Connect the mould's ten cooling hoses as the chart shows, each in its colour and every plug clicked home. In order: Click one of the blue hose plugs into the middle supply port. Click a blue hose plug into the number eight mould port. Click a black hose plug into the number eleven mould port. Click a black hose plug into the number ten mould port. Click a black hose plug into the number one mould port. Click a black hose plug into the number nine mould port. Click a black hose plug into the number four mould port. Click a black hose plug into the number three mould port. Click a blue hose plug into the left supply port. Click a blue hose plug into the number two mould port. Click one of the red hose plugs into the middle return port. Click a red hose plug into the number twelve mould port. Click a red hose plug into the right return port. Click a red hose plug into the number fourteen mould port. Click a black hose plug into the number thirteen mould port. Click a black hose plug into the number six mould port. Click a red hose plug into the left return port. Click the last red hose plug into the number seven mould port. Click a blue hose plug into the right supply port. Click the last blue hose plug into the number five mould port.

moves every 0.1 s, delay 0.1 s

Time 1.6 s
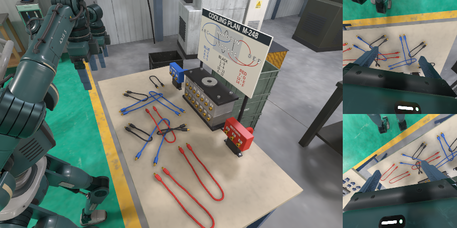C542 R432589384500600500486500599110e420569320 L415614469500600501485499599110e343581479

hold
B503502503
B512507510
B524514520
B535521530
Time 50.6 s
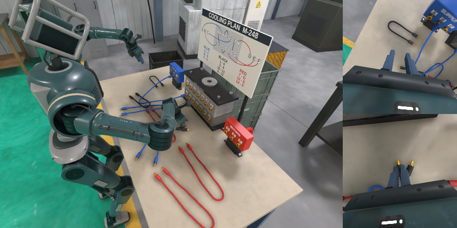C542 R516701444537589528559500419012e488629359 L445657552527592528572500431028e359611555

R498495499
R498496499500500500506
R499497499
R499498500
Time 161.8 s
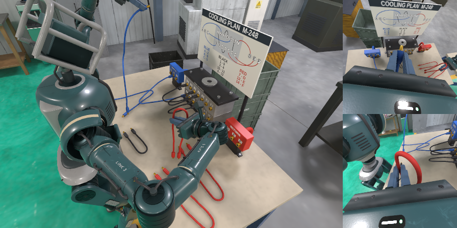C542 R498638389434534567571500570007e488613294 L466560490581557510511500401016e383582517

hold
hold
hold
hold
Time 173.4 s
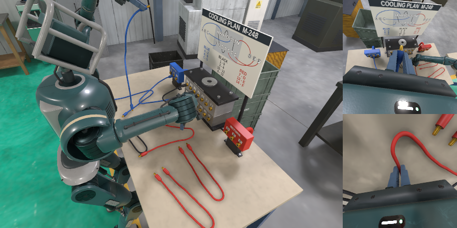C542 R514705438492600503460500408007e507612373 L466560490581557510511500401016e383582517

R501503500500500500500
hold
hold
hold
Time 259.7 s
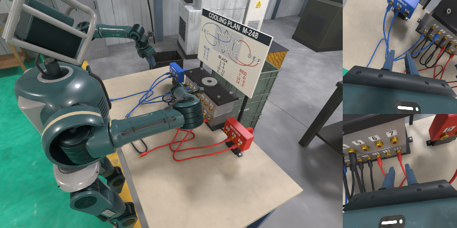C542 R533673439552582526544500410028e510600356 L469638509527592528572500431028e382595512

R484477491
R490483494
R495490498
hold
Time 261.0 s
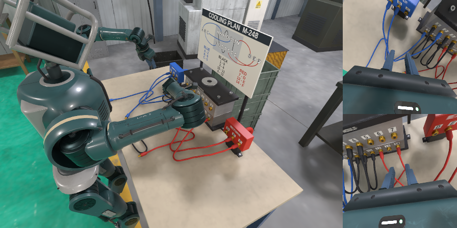C542 R525668435551582525544500410028e510598352 L469645509527592528572500431028e382601512

R500526500e500526501 L500527500e500524500
R500525500e500524501 L500525500e500524500
R500524500e500524501 L500524500e500524500
R500522500e500523500 L500523500e500523500
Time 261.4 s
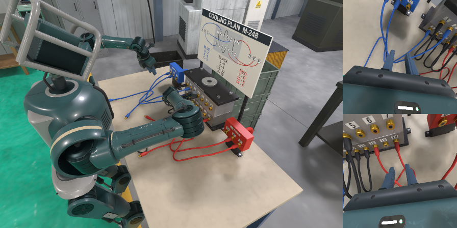C542 R525679435551582525544500410028e510608352 L469656509527592528572500431028e382611512

R500522500e500523500 L500523500e500522500
R500521500e500522500 L500521500e500522500
R500522500e500522501 L500521500e500522500
R500520500e500520500 L500520500e500521500
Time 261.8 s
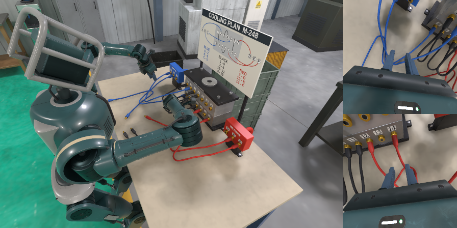C542 R525689435552582525544500410028e510618352 L469665509527592528572500431028e382620512

R500520500e500520500 L500520500e500521500
R500520500e500520500 L500520500e500521500
R500520500e500521500 L500521500e500520500
R500518500e500519500 L500518500e500519500
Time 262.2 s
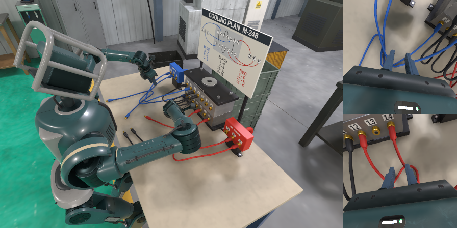C542 R525696435552582525544500410028e510625352 L469673509527592528572500431028e382627512

R500513500e499515499 L500512500e500517500
R500506500e499508501 L500506500
Re500503500
R499501499
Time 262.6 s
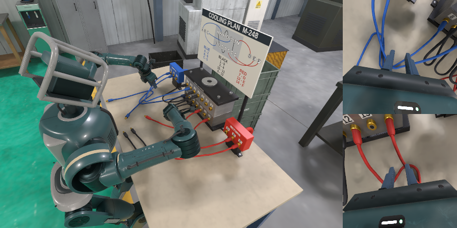C542 R525700435552582525544500410028e510630352 L469677509527592528572500431028e382634512

hold
hold
R498495500500498500500 L500494500
R495486499500495500500 L500486500
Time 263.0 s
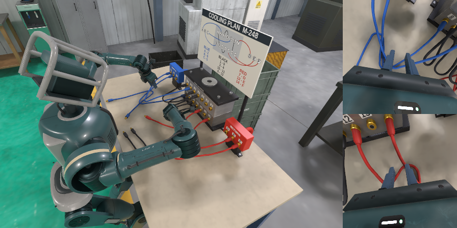C542 R525700435552582526545500410028e510631352 L469677509527592528572500431028e382634512

R491473498500491500500 L500476500
R488461497500487500503 L501470500
R482452497500484500500 L501469500
R477449497500481500500e495474476 L502472500
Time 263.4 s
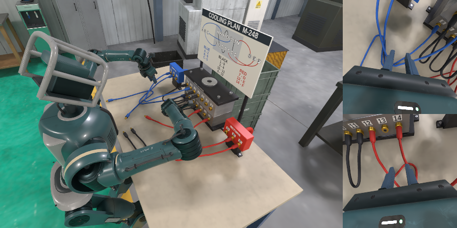C542 R520684434546581535560500420031e509622344 L469665509527592528572500431028e384630511

R470455496500478500500 L501479500
R464464495500475500500 L500487500
R457476494501472500500 L500494500
R450487494501470500500 L501498500
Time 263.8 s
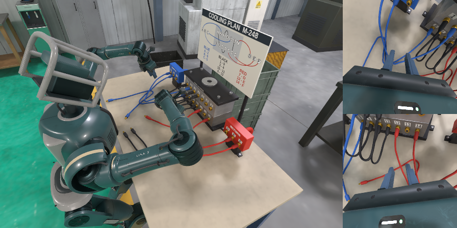C542 R504668432531581550585500447031e508616333 L469659509527592528572500431028e385628511

R445496494501468500500e501502486
R442500494501467500500e502504489
R442501494501467501500e503507495
R443505494500467501500e504510501
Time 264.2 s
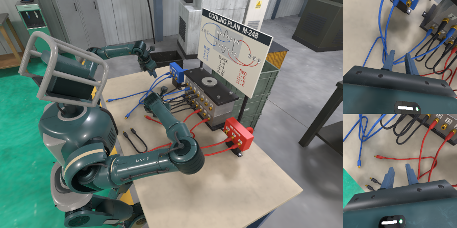C542 R480667429505580560600499492031e508618329 L469658509527592528572500431028e385628511

R447513495501468501500e505514507
R452522495501470501500
R460534496501473501500 L500500500
R466544497500475501500
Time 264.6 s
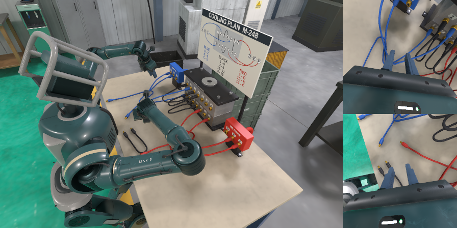C542 R461673428481579558595499532031e510622332 L469658509527592528572500431028e385628511

R474546498500478501500
R481542498501482501500
R487532499501487501500
R492521499500492500500e500512508
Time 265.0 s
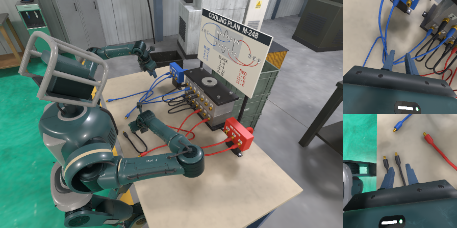C542 R451693427463578550580500560031e513639339 L469659509527592528572500431028e385628511

R496510499500496500500e500502503
Re500499500
hold
hold
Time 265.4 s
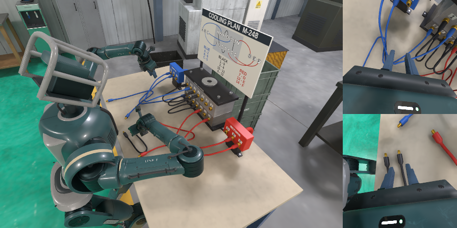C542 R449696427461578549578500563031e513639340 L469658509527592528572500431028e385628511

hold
hold
hold
L499500500
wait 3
R498503504
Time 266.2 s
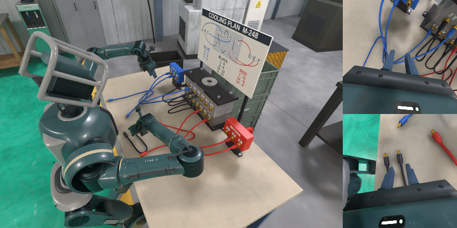C542 R450696427461578549578500562031e513639340 L469659509527592528572500431028e385628511

R495506507
R491511512500501500500
R489515515
R488517515500501500500
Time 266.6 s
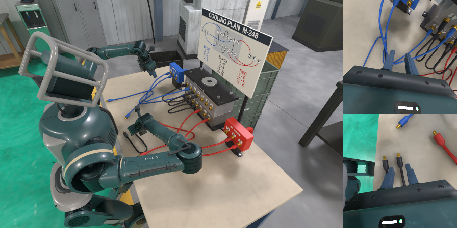C542 R446700432462578549579500562031e512642347 L469658509527592528572500431028e385628511

R490516512
R493513509
R496508505
R498504502
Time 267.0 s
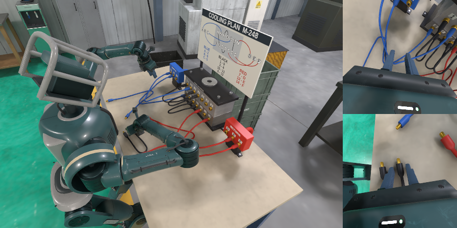C542 R443705435462578549579500561031e511645353 L469659509527592528572500431028e385628511

hold
hold
R500500500500500500469
hold
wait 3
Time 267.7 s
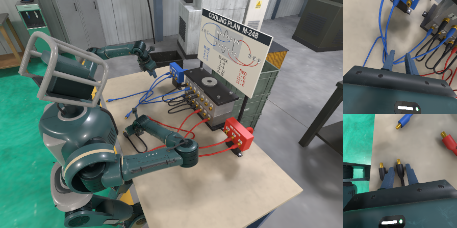C542 R443706436462578549579500561031e511646353 L469659509527592528572500431028e385628511

hold
hold
hold
hold
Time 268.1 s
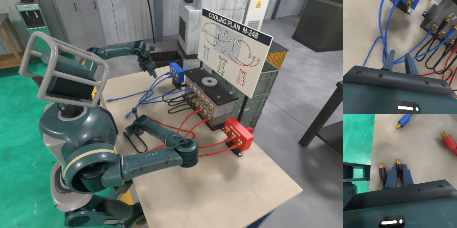C542 R443706436462578549579500561017e511646353 L469659509527592528572500431028e385628511

hold
R501498500
R501494500
R501487500500501500500
R501481500500502500500
R502473500501503501500
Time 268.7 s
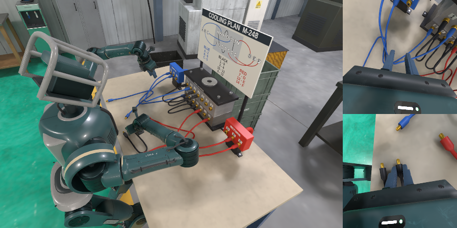C542 R443703436462578549579500561017e511644353 L469659509527592528572500431028e385628511

R503467500502504501500
R504459500503506501500e500476490 L500500500
R506453500503508502500e499472487
R508448500504510502500
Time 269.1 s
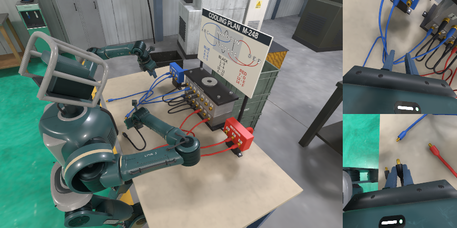C542 R445687436465576555584499554017e511634348 L469659509527592528572500431028e385628511

R509448499505512502500
R511449499506513503500
R514452500506514503500
R517458500506515503500e496479480
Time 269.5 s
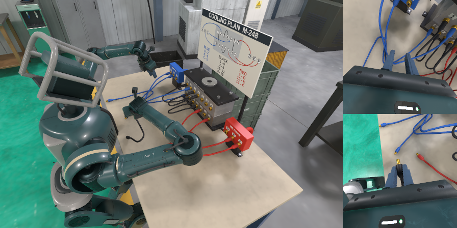C542 R449667435472571565591499541017e511626342 L469659509527592528572500431028e385628511

R519465500507516504500
R522472500508518504500
R524479500508520505500
R527486500509521505500 L501499496498500501500
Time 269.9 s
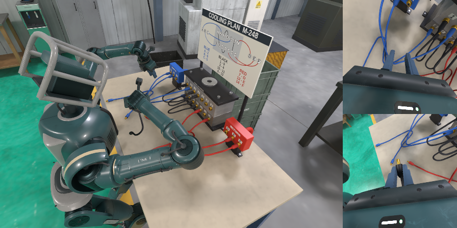C542 R458650435488561578599501514017e509619332 L469659509527592528572500431028e385628511

R529493500509522505500 L503498491494499501503
R531498500509523505500 L507495481489499502500
R531499500509523506500 L510492472485498503500
R532498500509523506500e503508500 L514489461481498503500e522488495
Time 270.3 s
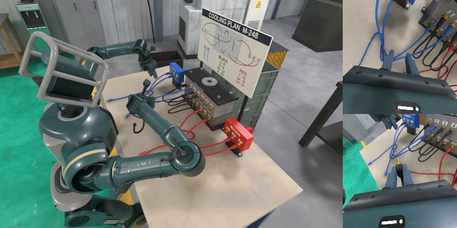C542 R470648435511550586598509482017e510622328 L471657503525595517573493432031e390626510

R531497500508522506500e502505504 L517488453479499503500e524488494
R530494501508522506500e501503507 L517487450478499503500
R530491501508523506500e501501510 L517488451477500503500
R529488501507523506500e499497513 L517490455479500502500
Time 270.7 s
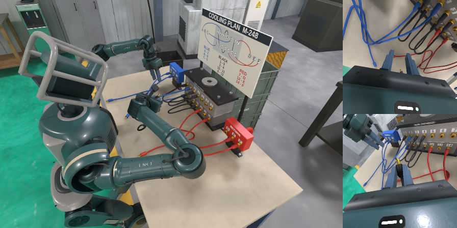C542 R484646435535541584586522453017e511624331 L478651483521597488575476438031e401622507

R527484501507523506500e498492515 L515493460483500501500
R525481500506522507500 L513499466488501500500
R523479500506522507500 L512503471492501499500
R519481501505520506500 L511507476496500500500
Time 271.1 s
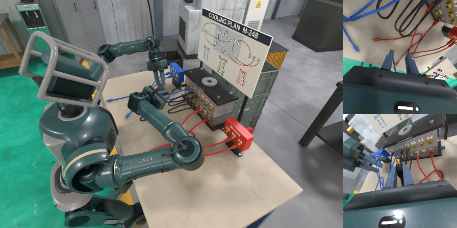C542 R495638435557538573563535431017e509620337 L485649467519592466575464444031e408623506

R516483501504517505500 L509507481
R512486500503513504500 L506506487
R509489500502510504500 L504503492
R506493501501507503500 L502502496
